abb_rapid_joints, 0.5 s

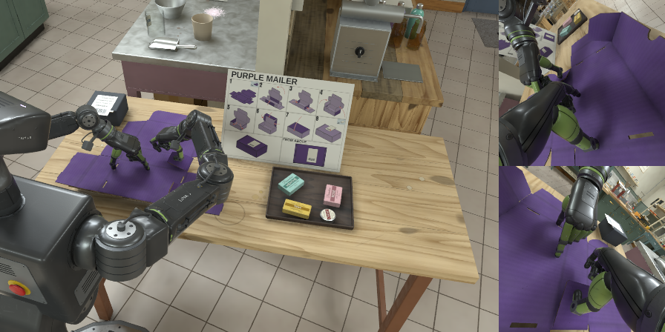R joints 75 19 -82 52 113 -58 -60, 602 -41 25, 2 9 -100, 18 98 10, 31, tips 17 14 107, 16 78 107, 6 44 74, -10 40 66, -22 39 59. L joints 63 31 -69 83 84 -59 -30, 525 55 14, 1 -1 -100, -29 96 -1, 68, tips 16 11 122, 16 -101 125, 6 -44 74, -10 -40 66, -22 -39 60. Torso joints 363. Base. Camera -376 -567 1051, 70 17 -70, 28 -96 5
T_ROB_R: MoveAbsJ [75.1,19.0,-81.5,51.8,112.6,-57.8,-59.7], vmax, fine, tool0;
T_ROB_R: g_MoveTo 31.4;
T_ROB_R: Set_thumb [16.6,14.2,107.4];
T_ROB_R: Set_index [16.0,77.6,107.2];
T_ROB_R: Set_middle [6.1,43.6,74.1];
T_ROB_R: Set_ring [-9.9,40.0,65.9];
T_ROB_R: Set_little [-21.5,39.3,59.2];
T_ROB_L: MoveAbsJ [63.2,30.9,-69.2,83.5,84.1,-59.5,-30.1], vmax, fine, tool0;
T_ROB_L: g_MoveTo 67.9;
T_ROB_L: Set_thumb [16.1,10.6,122.1];
T_ROB_L: Set_index [15.6,-100.9,124.9];
T_ROB_L: Set_middle [6.1,-43.8,74.3];
T_ROB_L: Set_ring [-10.0,-39.8,66.0];
T_ROB_L: Set_little [-21.6,-39.2,60.0];
Set_torso [362.9];
Set_base [0.0,0.0,0.0];

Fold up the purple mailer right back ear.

T_ROB_R: MoveAbsJ [73.4,17.4,-81.2,50.0,111.8,-56.4,-60.9], vmax, fine, tool0;
T_ROB_R: g_MoveTo 30.2;
T_ROB_R: Set_thumb [16.3,14.8,106.5];
T_ROB_R: Set_index [15.5,77.6,107.2];
T_ROB_R: Set_middle [6.1,43.7,74.0];
T_ROB_R: Set_ring [-9.9,40.2,65.7];
T_ROB_R: Set_little [-21.0,39.3,59.7];
T_ROB_L: MoveAbsJ [63.0,30.4,-70.0,82.8,83.7,-60.0,-30.0], vmax, fine, tool0;
T_ROB_L: g_MoveTo 52.7;
T_ROB_L: Set_thumb [18.6,8.6,123.0];
T_ROB_L: Set_index [17.2,-90.9,127.0];
T_ROB_L: Set_middle [6.1,-43.7,74.2];
T_ROB_L: Set_ring [-10.0,-39.9,65.9];
T_ROB_L: Set_little [-21.5,-39.2,59.9];
Set_base [0.0,0.1,0.0];
